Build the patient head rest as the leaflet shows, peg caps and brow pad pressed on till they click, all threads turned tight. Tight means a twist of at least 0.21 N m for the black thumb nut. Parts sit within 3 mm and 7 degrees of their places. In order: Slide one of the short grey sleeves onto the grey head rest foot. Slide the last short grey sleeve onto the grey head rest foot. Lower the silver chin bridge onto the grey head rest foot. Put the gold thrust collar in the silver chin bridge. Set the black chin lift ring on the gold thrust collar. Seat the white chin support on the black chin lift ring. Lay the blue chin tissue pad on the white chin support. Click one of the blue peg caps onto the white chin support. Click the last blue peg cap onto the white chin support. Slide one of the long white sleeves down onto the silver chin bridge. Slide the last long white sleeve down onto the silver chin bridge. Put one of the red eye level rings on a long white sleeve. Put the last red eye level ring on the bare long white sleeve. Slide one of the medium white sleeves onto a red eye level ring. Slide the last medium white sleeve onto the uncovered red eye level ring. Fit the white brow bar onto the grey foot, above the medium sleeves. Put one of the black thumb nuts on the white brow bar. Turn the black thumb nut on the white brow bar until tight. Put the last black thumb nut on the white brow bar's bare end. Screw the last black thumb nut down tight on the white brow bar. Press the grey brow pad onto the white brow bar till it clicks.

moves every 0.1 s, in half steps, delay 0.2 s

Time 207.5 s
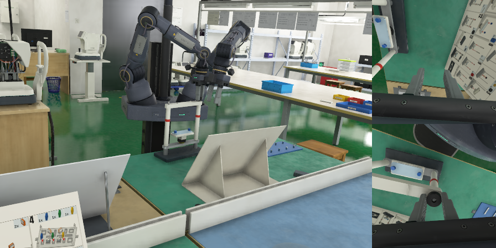C515 R522583701500600500560500580027e454487693 L533574645484598486565500424036e568494724

R500500500498604499500
R500500500500606500500
R500500500500606500510
R500500500498606499509
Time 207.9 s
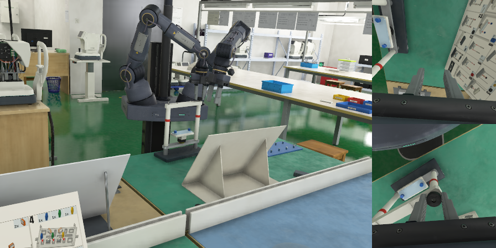C515 R522583701500600500599500515027e455484700 L533574645484598486565500424036e568495724

R500500500498596499500
R498500499500560500500
R496498502500512500500
R496498502500458500500
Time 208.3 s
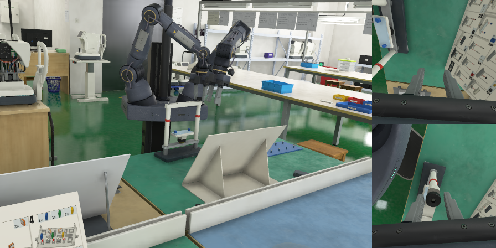C515 R522583700500600500583500445036e456482707 L534574645484598486565500424036e568494724

R497498503500416500500
R499500502500398500500
R499500502500396500500
R499500502500394500500
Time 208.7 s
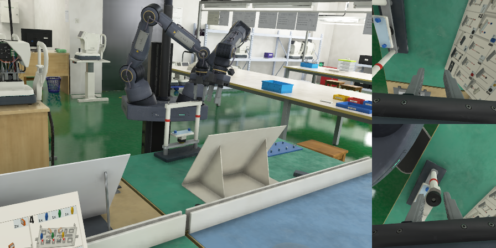C515 R522583700500600500598500480036e456483705 L534574645484598486565500424036e568494724

R497498503500394500500e492516460
R497498503500394500500
R497500500500394500500
R497500500498396499500
